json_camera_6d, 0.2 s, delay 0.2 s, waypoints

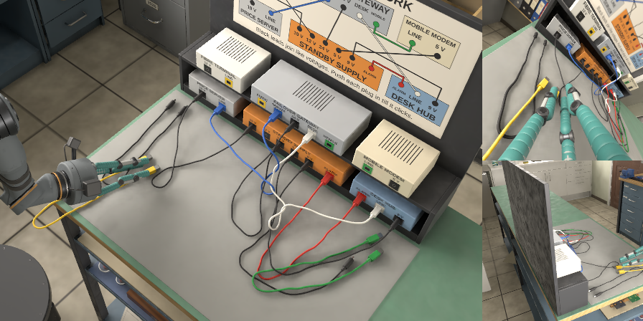R -244 15 1503, 77 -19 61, 32 -71 -63, 21. Base. Camera 1257, 4 -60 -80
{"arm": {"position": [-0.244, 0.015, 1.503], "rotation": [-0.550, -0.680, 0.486, 0.318, -0.708, -0.630], "gripper": 0.021}, "base": [0.000, 0.000, 0.000]}

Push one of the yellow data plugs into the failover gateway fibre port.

{"arm": {"position": [-0.238, 0.016, 1.512], "rotation": [-0.548, -0.680, 0.486, 0.320, -0.708, -0.630], "gripper": 0.021}, "base": [0.000, 0.000, 0.000]}
